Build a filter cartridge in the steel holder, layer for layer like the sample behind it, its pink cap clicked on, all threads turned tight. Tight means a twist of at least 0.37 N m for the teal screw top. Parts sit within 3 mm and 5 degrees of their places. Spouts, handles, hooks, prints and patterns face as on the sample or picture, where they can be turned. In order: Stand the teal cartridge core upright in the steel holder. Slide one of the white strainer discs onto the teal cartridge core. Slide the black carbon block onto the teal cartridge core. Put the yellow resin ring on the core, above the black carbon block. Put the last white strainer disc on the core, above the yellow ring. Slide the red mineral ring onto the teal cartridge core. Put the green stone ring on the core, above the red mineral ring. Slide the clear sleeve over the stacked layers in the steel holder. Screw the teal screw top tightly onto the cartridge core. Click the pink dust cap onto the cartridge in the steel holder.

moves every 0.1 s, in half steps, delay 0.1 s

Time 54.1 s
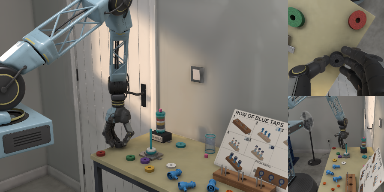C514 R466653639499600501407499536032t500473676i530521677m500529679r470521677e471489573

R534412477500484500500e509450428
R551408467500482500500
R568414457500480502500
R576424450500478502500
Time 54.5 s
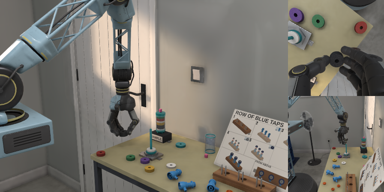C514 R474636634499600501403499526032t500473676i530521677m500529679r470521677e473480560

R585434446500478502500
R590444443500480500500
R592456442500482500500
R586468443500484500500
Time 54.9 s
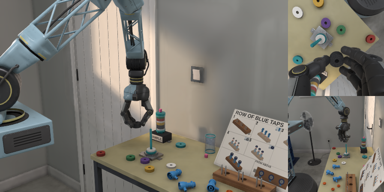C514 R491623623499600501401499511032t500473676i530520677m500529679r470521677e477475542

R571484453498488500500
R551498469498492500500
R527506484
R512506493
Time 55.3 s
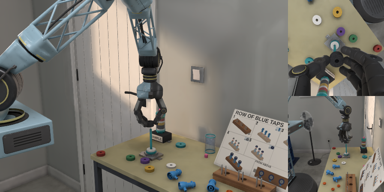C514 R503620615498600500400498503032t500473676i530520677m500529679r470521677e481475531

hold
hold
hold
R498510500
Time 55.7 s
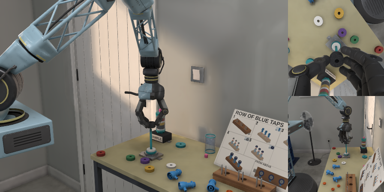C514 R504621614499600500400499504032t500473676i530520677m500529679r470521677e481476530

R496520499i500499500m500488497r500499500
R498532500
R500538500
R500556498e522534511
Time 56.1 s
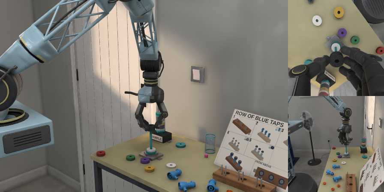C514 R504625614499600500400499504032t500473676i530520677m500529679r470520677e482477532

R500572498e526542519
R498582500
R500576502
R500560500
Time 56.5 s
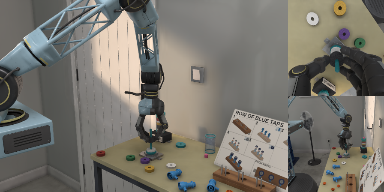C514 R504639614498600500400498504032t500473676i530520677m500529679r470520677e487485536

R500542498
R500520500
hold
hold
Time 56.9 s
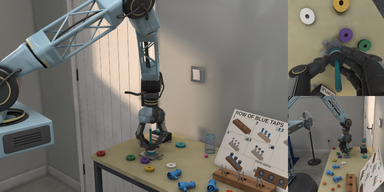C514 R504647614499600500400499504032t500473676i530520677m500529679r470520677e490491539

hold
Rt500505499m500491498
Rt500502500m500497499
Rt500499500m500501500
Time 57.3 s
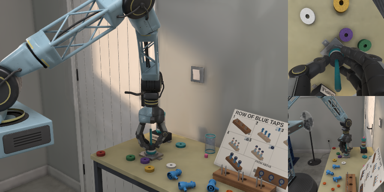C514 R504647614499600500400499504032t500473676i530520677m500529679r470520677e490491539

Ri500501500r500501500
Rt500499500i500502500m500501500r500502500
Rm500501500
Rt500497500i500504500m500503500r500504500
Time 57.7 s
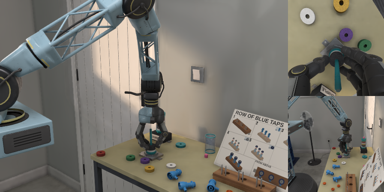C514 R504647614499600500400499504036t500471676i530521677m500531679r470521677e490491539

Rt500492499i500509500m500506499r500509500
Rt500490500i500513501m500507499r500513501
Ri500512501m500505499r500511501
Rt500496500m500501500r500507501
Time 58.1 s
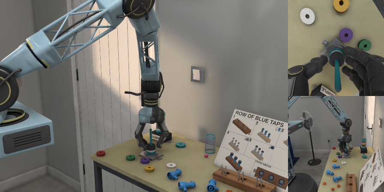C514 R504647614499600500400499504051t500463676i530532678m500537678r470532678e490491539

Rm500499500r500504500
Rr500502500
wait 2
R498488489t500498500i500502500m500501500r500502500
R497480477
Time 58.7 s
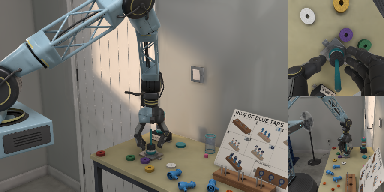C514 R504647614499600500400499504051t500462676i530536678m500537678r470536678e490491539

R496476448
R496482423
R494492398
R494502389
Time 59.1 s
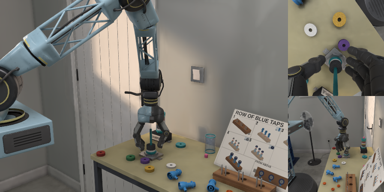C514 R503643600499600500400499504054t500460676i530537678m500537678r470538678e487483530

R493514391
R494520406
R494524431
R496522458
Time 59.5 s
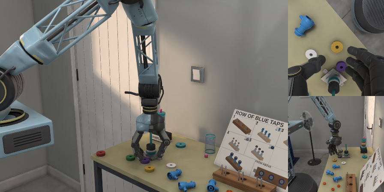C514 R502646581499600500400499504054t500460676i530537678m500537678r470538678e486480521

R500514482500500500500
hold
hold
hold
R498510500
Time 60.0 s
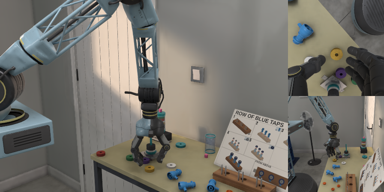C514 R502648578499600500400499504054t500460676i530537678m500537678r470538678e487480520

R498520500
R500532500e517526508
R500536500t500502500i500498500m500498500r500499500e519528509
R500534500t500501500i500499500m500499500r500500501e516524512
